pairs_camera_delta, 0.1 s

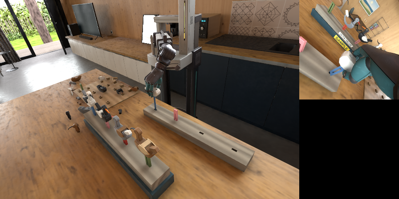R 22 -35 910, -4 83 56, -70 37 -61, 26, tips 16 27 122, 24 69 122, 7 68 123, -8 29 65, -16 31 56. Base. Camera 1541, -11 -83 -54

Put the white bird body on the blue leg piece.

position x=+1 y=+7 z=+4 rotation rx=+0.2 ry=-3.0 rz=+3.6 grip=-18 thumb thumb_x=+1 thumb_y=+11 thumb_z=-3 index index_x=+0 index_y=-4 index_z=-1 middle middle_x=-1 middle_y=-6 middle_z=-2 ring ring_x=+0 ring_y=-1 ring_z=-2 little little_x=+0 little_y=+0 little_z=+1
